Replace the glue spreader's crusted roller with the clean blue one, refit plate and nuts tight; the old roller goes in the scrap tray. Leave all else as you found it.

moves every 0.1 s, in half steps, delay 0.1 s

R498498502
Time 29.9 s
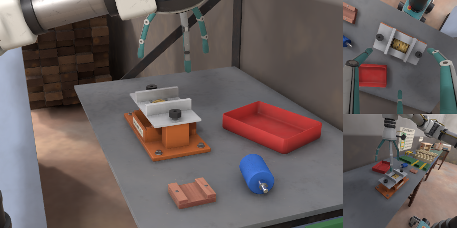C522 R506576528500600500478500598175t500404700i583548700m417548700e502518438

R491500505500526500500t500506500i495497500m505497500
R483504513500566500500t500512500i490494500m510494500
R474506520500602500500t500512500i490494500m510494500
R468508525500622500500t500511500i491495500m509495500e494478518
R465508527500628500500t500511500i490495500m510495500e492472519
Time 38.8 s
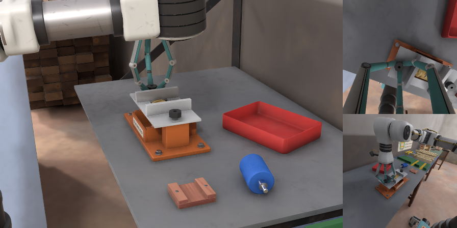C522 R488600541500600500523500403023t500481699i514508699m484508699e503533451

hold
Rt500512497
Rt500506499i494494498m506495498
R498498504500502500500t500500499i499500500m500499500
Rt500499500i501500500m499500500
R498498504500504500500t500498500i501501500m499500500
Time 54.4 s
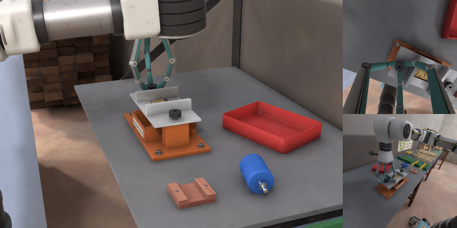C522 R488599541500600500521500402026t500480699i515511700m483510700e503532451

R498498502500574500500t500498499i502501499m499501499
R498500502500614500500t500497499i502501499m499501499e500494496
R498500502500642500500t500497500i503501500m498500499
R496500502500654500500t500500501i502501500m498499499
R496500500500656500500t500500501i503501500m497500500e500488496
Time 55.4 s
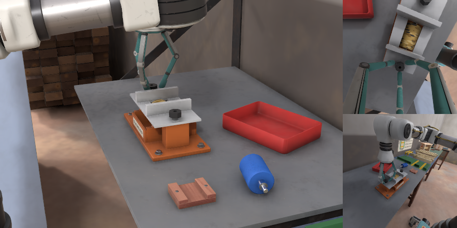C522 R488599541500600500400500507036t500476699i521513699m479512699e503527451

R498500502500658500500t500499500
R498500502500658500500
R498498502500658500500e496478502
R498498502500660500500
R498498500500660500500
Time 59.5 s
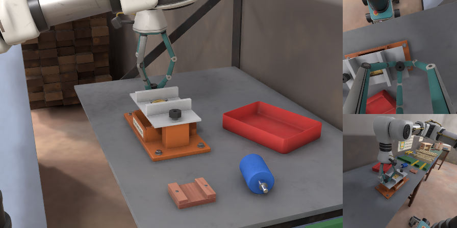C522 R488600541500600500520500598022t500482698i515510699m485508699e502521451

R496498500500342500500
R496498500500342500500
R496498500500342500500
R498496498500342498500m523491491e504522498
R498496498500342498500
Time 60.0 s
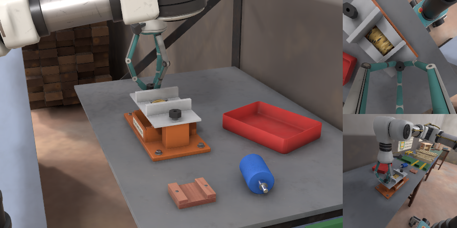C522 R488600542499600501422499562022t500482698i515510699m485508699e503526450

R498496498498342498500
R498494498498342498500e502516500
R498494498498342498500
R498494498500342500500e500508502
R500492498500342500500
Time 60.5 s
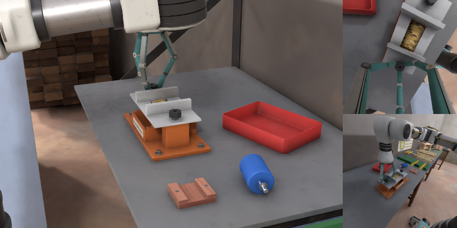C522 R488600542500600500409500458023t500482698i515510699m485508699e503529451

R500492498500342500500m524491491
R500492500500342498500
R500492500500342498500e502514498
R500492500500368498500e500504502
R500494500500414500500
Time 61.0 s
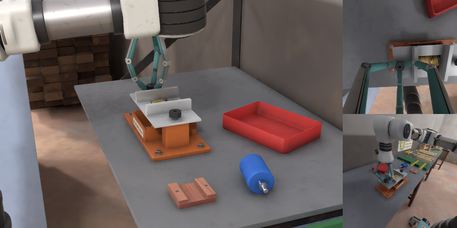C522 R488599541500600500497500400022t500482698i515510699m486508699e503532451

R500498502500460500500
hold
hold
hold
R498494502
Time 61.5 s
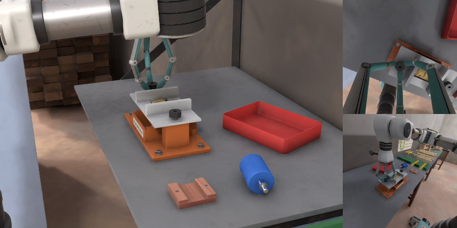C522 R488599541500600500524500403022t500482698i516509699m486508699e503532451

R498486502i479489492m523491491
R498474502500510500500
R497464506500524500500
R490462527500558500500
R481466553500590498500
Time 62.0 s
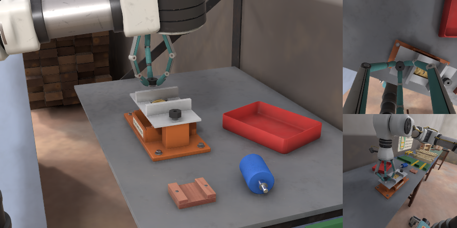C522 R488594542499600500512500401022t500482698i516510699m486509699e503529452

R468476586500616500500e478468584
R460486611498626500500
R457502623500630500500
R457520621500630500500
R465546601500630498500e461506595
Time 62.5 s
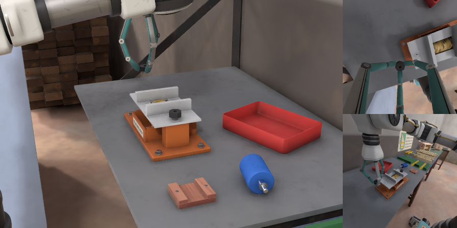C522 R481592563499600500433499426022t500482698i516510699m486508699e496525472

R473570576500630498500t500512497i479490492
R482592547500632498500
R490602523502630498500
R495598510502622500500e499542512
R498584502502606500500
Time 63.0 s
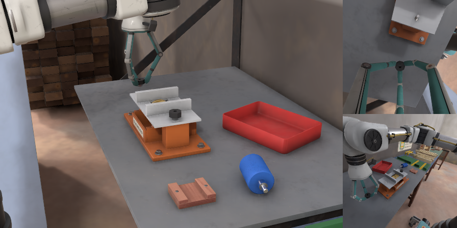C522 R478610573500600500400500507022t500482698i516510699m486508699e492531482

R496562500502572500500
R498544500
R498524500
R498512500500504500500
R498502500i478490491
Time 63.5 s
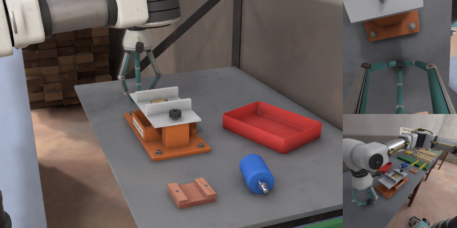C522 R478619573500600500407500538022t500482698i516510699m486509699e493535483

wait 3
Rt500509497i483493494m517493493
Rt500503499i494497498m506498498
Rt500499500i501500500m499500500
Rt500499500i501500500m499501500
Rt500498500i501501500m499501500
Rt500498500i502501500m499501500
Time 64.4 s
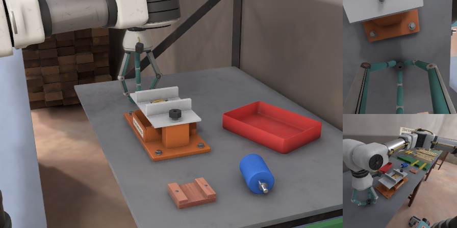C522 R478619573500600500408500538026t500480699i517511699m484509699e493535483

Rt500497500i503502500m498502500
Rt500498500m498501500
Rm496502500
Rt500499501i501500500
R498496500t500498501
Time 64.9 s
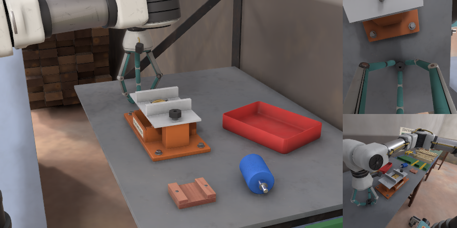C522 R478620573500600500408500538033t500477699i520513699m481512699e493535483

R498480500
R498460500500506500500
R498430500500532500500
R498408500500564500500
R501392492500598500500e497430492
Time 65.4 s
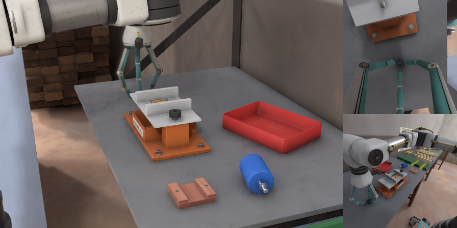C522 R478613573500600500411499546036t500476699i521513699m479512699e493531482

R504388480498620500500
R512402455498632500500
R522426430500638500500
R533454403500640500500e529450400
R539478381500640500500e530456386
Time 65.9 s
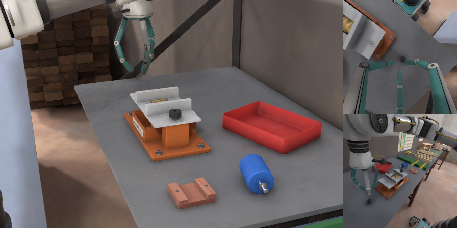C522 R480594565500600500476500597036t500476699i521513699m479512699e495517472

R540492369500640502500e527460374
R542496365500640502500e522466369
R542498365500640502500e514468369
R542498365498638502500e508468366
R542498367498638500500
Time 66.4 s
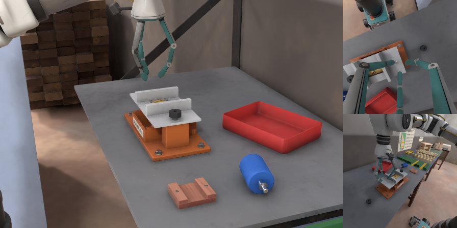C522 R489592539500600501568499574036t500476699i521513699m479512699e499509445

R542498367498638500500
R542498369498640500500
R542500371500640500500e477480373
R539504381500640500500e472478387
R534508393500640500500
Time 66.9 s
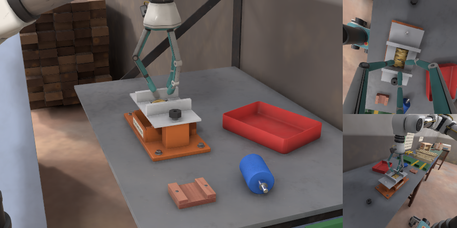C522 R499592512500600501599500485036t500476699i521513699m479512699e496504419

R523522418498638502500
R515536445498632502500
R507542470498600500500
R503538490498562500500e501506492
R498524498
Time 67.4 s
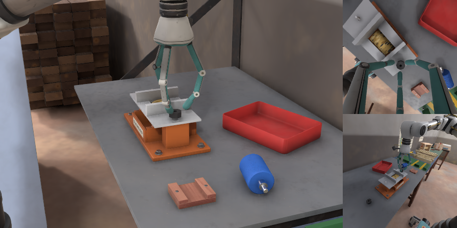C522 R503598498500600500552500414036t500476699i521513699m479512699e494503409

hold
R498502502500502498500
hold
hold
hold
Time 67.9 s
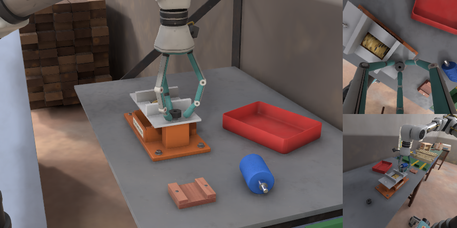C522 R503601497500600500545500411036t500476699i521513699m479512699e494503410

Rt500505500i496497500m504498500
hold
Rt500505500i496497500m504498500
R498498502500498500500t500505500i496497500m504498500
Rt500500499i496497500m504497500
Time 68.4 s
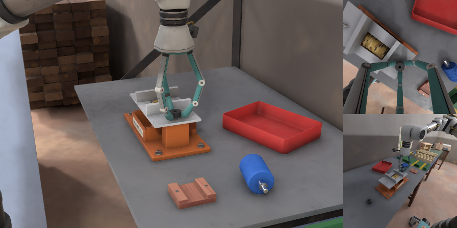C522 R503601497500600500546500411027t500480700i517510700m483510699e494503410

R500498500500494500500t500501500i499499500m501499500
R500498500500484500500t500513496i485491494m515491494
R498498502500464500500t500525491i471484487m529484487
R498498502500426500500t500533486i462478480m539479480
R498498502500388500500e505518492
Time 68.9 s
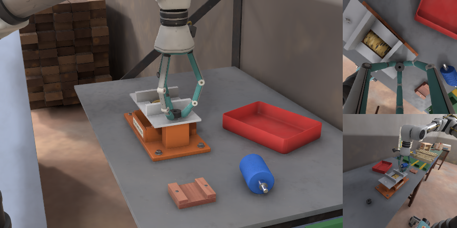C522 R503601498500600500561500421022t500483699i514510699m484507699e494505409

R498498500500362500500i464476480
R500496500500350500500t500529488m539481481
R500496500500346500500m539482481
R500496500500354500500e507528491
R498498500500394500500
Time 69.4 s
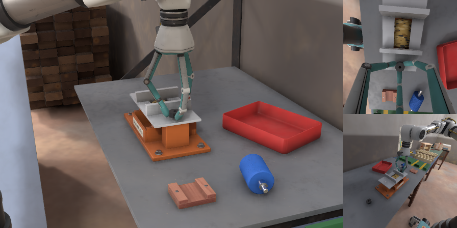C522 R503601497500600500600500509021t500483698i515509699m485508699e496510408

R498498502500440500500
hold
Rt500526490i467478483m534484484
Rt500520493i474482487m527488488
hold
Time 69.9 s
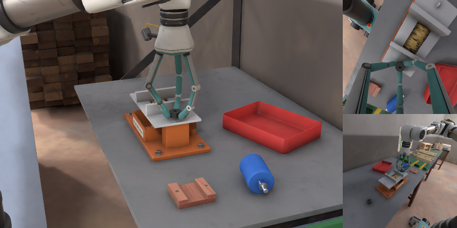C522 R503601497500600500594500534022t500483698i515509699m485509699e496511408

R498498502500474500500t500517495i477484490m524490491
R498498502500428500500t500515495i479486491m520491492e502512498
R498498502500384500500t500514496i481488492m518492493
R498498502500356500500t500513497i482489493m517493494e504520496
R498498502500346500500t500512496i483489493m516493494
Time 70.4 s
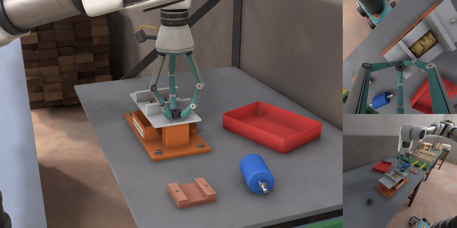C522 R503601497500600500565500576023t500482699i516509699m486510699e496513407

R498498502500344498500t500513496i480488492m517492493e504522496
R498498502500344498500t500515495i478487491m519490492
R496498502500344500500t500516495i477486490m521489492e503518492
R496498502500344500500i478486491m520489492
R496496502500342500500t500515495
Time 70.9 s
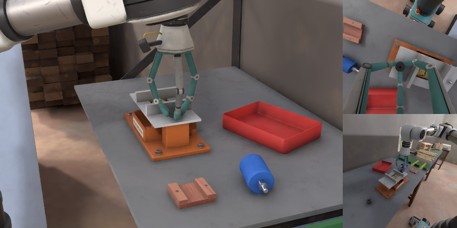C522 R504600498500600500462500593023t500483699i516509699m485510699e497517407

R496498500500342498500m520490492e502520496
R498498500500342500500
R498498500500344498500
R498498500500344500500e502518496
R498496500500344498500
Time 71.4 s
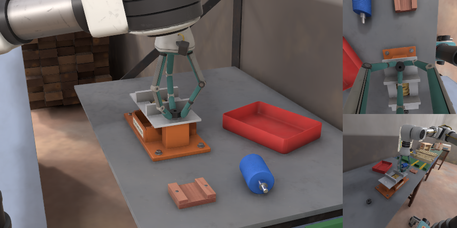C522 R503601498500600500400500508023t500483699i516509699m485509699e498521406

R498496500500344498500
R498496500500344498500e502518498
R498496500500344500500
R498498500500342500500e501514494
R500498500500342500500
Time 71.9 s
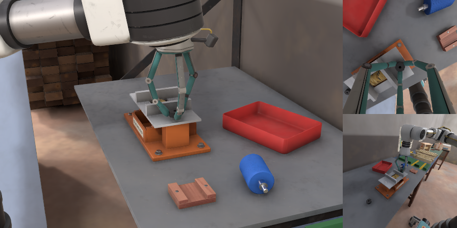C522 R503600498499600500447500415023t500483699i515509699m485509699e499524406

R500496500500370498500
R500498500500416498500t500514496m521492492
hold
hold
hold
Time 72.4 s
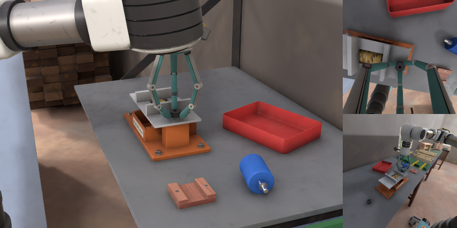C522 R503600497500600500503500400023t500482699i516509699m485509699e499526406

hold
R500498500500502500500t500511497i484490494m516494495
R500498500500504500500t500504499i494497498m505498498
Rt500499500i501500500m499500500
R500498500500508500500t500499500i501501500m499501500
R500498502500518500500t500499500i502501500m499501500
R500498502500538500500t500498500i502501500m499502500e498492498
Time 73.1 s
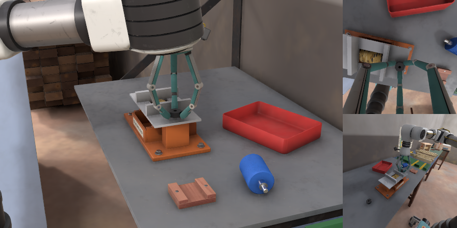C522 R503600497500600500501500400027t500480699i517509699m483510699e499526406

R500498502498576500500t500496500i503502500m497503500
R498498502498614500500
R496498502498640500500i502502500m498501500e498486500
R496496502500652500500i502501500m499500500
R498496502500658500500m499500500e496482500
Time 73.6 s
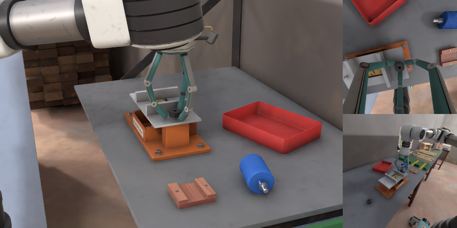C522 R504600497500600500441500420035t500476699i520512699m480513699e498523406

R498498502500658500500
R498498502500660500500
R498498502498658500500e496482498
R496498502498658500500
R498498502498658500500
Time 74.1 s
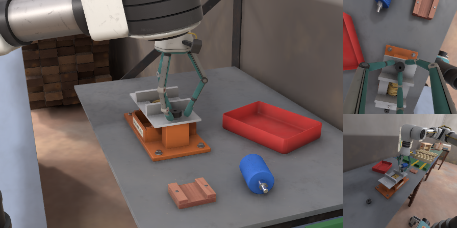C522 R503600497500600500402500518036t500476699i522512700m480513699e498520406

R498498502500658500500m499500501e496486500
R498498500500660500500
R498498500500660500500e494480497
R498496502500660500500
R498498502500658500500
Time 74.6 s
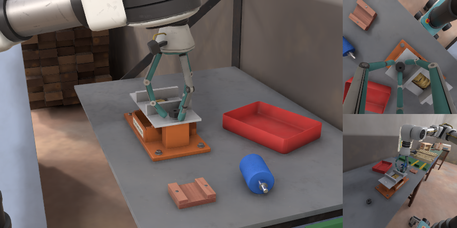C522 R503600497500600500472500596037t500476699i522512700m478513700e497516407

R498498502500658500500e494478501
R498498502500658500500
R498496502500658500500
R496498502500658500500e496480502
R498498502500658500500i500501500
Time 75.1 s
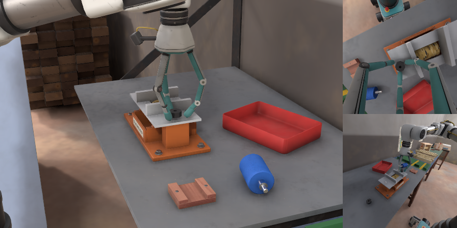C522 R503600497500600500574500567036t500476699i521512699m479513700e496512407

R498498502500660500500
R498496502500660500500e494478503
R498498502500660500500
R498498502500658500500e492474503
R498500502500658500500
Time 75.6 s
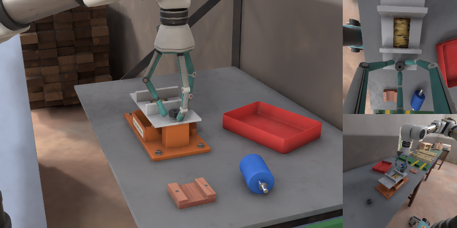C522 R503600497500600500593500463036t500476699i521512699m479513700e495507409

R498498502500650500500e491474507
R498496500500610500500
R496496502
hold
hold
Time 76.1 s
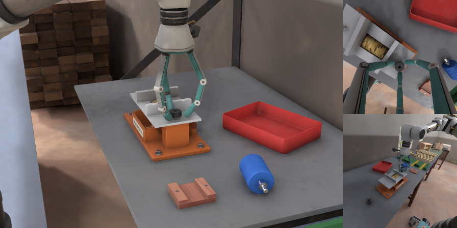C522 R503600497500600500538500408036t500476699i521512699m479513700e493503409

hold
hold
Rt500505500i496498500m505497499
R498498502500498500500
R498498502500496500500t500505500i496498500m505497500
R498498502500492500500t500505500i496498500m504498500
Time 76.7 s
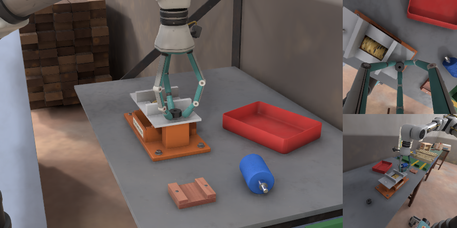C522 R503600498500600500538500407027t500480700i518510699m483510699e493503409

R498498500500482500500t500501500i496497500m504498500
R498498500498464500500t500501500i499499500m502499500
R498498500498424500500t500507498i492495497m509495497e505516492
R498498502500386500500t500515495i484491494m516491494
R498498502500358500500t500514495i486492494m515492494e507524493
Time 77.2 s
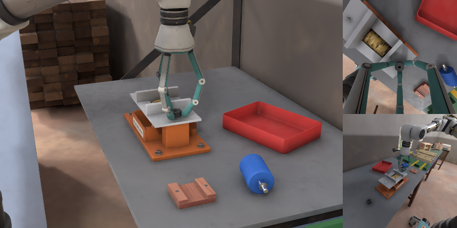C522 R503600497500600500568500427024t500481700i516509699m485509700e494505409

R498498500500348500500
R498498500500344500500t500513496i485490494m516490494
R498498500500342500500t500515495i482489493m517489493e505526488
R498498500500342500500t500517494i480488492m519487492
R498496500500342500500
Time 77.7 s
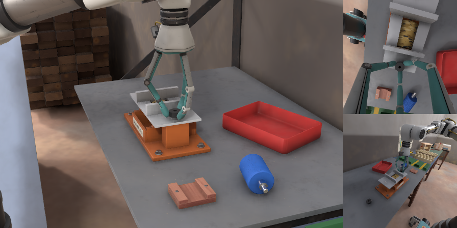C522 R503600497500600500597500526023t500482699i516509699m486509699e496510408

R498498500500342500500e505524490
R498498500500342500500t500516495
R498496500500342500500
R498496500500342500500e505524494
R498498500500342500500
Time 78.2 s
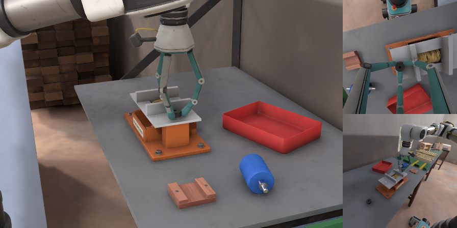C522 R503600497500600500520500598023t500483699i516509699m485510699e497515407

R498496502500342500500e504520496
R498496502500342500500
R500498502500342500500e502514496
R498496502500342498500
R498496500500342498500
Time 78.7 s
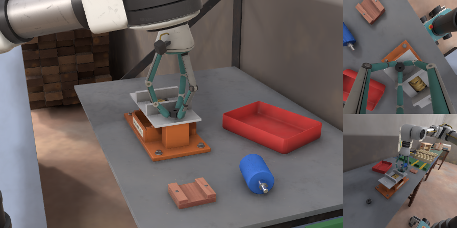C522 R503600497499600500421499562023t500483699i516509699m485510699e497519406

R498498502500342498500e503518494
R500498502500340500500
R498496502500340500500
R498496502500342500500e502518496
R498496502500342498500
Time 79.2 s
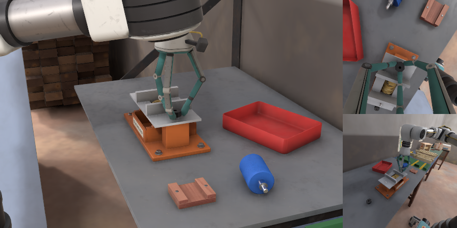C522 R503600497499600500410500457023t500483699i515509699m484509699e498523406

R498496502500342498500
R498498502500342498500e501514494
R498498502500350500500t500515495i480489492
R498496500500390500500
hold
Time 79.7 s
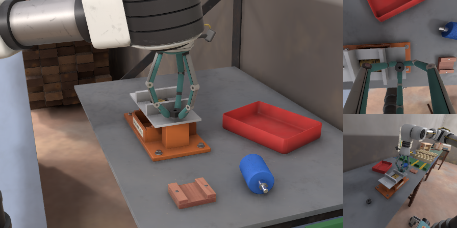C522 R503600497500600500492500400023t500482699i515509699m484509699e499525406

hold
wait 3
Rt500508498i490494497m511494496
R498498502500504500500t500501500i500500501m500500501
R498498502500516500500t500499500i501500500m499500500
R498498502500536500500t500499500i501501500m499501500
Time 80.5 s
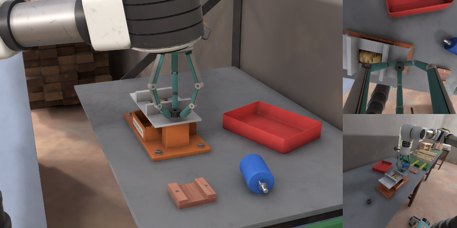C522 R504600497500600500501500400025t500481699i516510700m483509700e499526406

R496498502500574500500t500498499i501501499m499501499
R498498502500612500500t500498500i502502500m498501500e498490500
R496498502498640500500t500497500i503502500m496501500
R498498502498654500500t500498500m497500500e496478498
R498498502498658500500i502501500m498501500
